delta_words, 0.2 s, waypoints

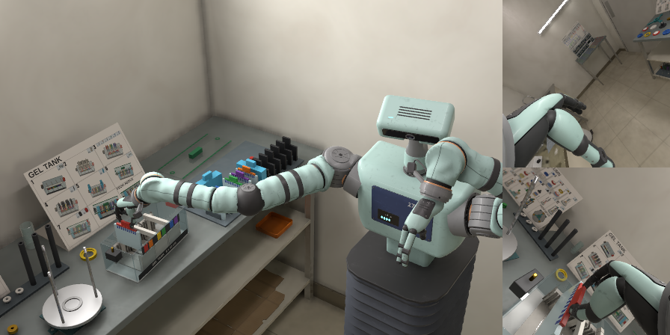R -445 1162 1532, -14 99 7, -86 -16 48, 20, tips 13 17 105, 13 61 105, 5 38 53. L 300 852 997, 0 100 0, 62 0 78, 81, tips 13 10 103, 18 -89 104, 3 -90 105. Base. Camera 2203, -2 54 84, 100 4 0

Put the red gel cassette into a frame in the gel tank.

R down 6 tipleft 1 close 14t501512498i501489498m500500500 L right 0 tipaway 0 B500501500
